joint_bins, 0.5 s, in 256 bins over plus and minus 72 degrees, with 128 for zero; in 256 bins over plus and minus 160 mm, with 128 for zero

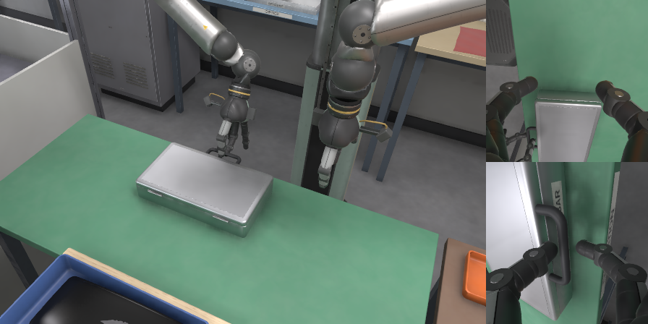R joints 68 43 -132 121 -7 -67 -55, 396 -175 56, 54 1 -84, -84 -2 -54, 18, tips 0 -19 145, 23 103 129, 0 17 147, -23 103 129. L joints 94 28 -111 103 -71 -1 -16, 497 124 204, 0 0 -100, 100 1 0, 59, tips 0 39 145, 23 -103 129, 0 -38 147, -23 -103 129. Torso joints 901. Base. Camera 1161 226 799, -68 -30 -67, -43 90 3

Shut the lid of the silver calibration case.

116 146 163 144 81 126 145 91 128 119 128 128 128 128 128 138 128 128 128 128 128 128 128 128 128 128 128 121 128 128 128 128 128 128 128 128 128 128 128 128 128 128 128 128
